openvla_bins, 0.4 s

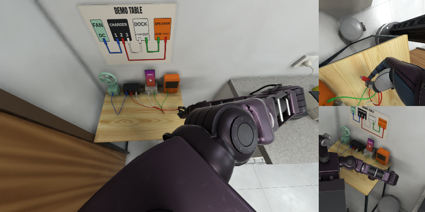R 134 19 716, -51 -43 74, 2 86 52, 0, tips 14 31 104, 14 47 105, 6 38 54, -8 36 48, -18 34 44. Base. Head -42 60. Camera 1560, 0 -50 -87

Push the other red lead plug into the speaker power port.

131 89 166 188 77 87 0 128 133 126 129 123 126 128 128 127 128 128 128 128 129 127 128 128 128 128 128
